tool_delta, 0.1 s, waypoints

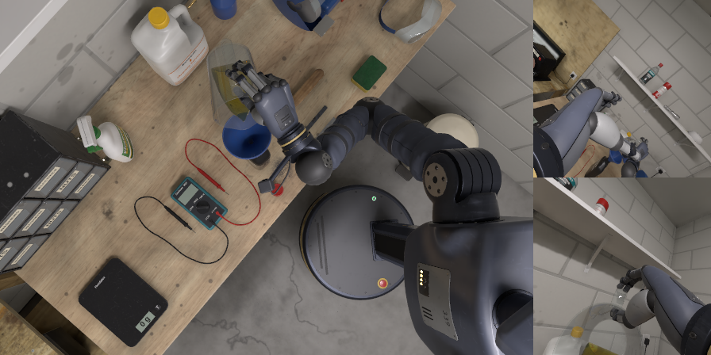R -50 746 236, -66 36 66, -9 -91 41, 39, tips 16 19 124, 24 73 125, 6 74 125, -10 43 55, -22 42 51. L 97 508 -250, -14 8 99, 99 7 14, 96, tips 15 12 123, 21 -106 124, 4 -106 125, -13 -107 122, -28 -104 102. Camera 1198, 1 100 7, 100 -1 0

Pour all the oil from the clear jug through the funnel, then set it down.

R501500497497500499486t503533489i498484496m500484495r500500500l501499500 L500500499
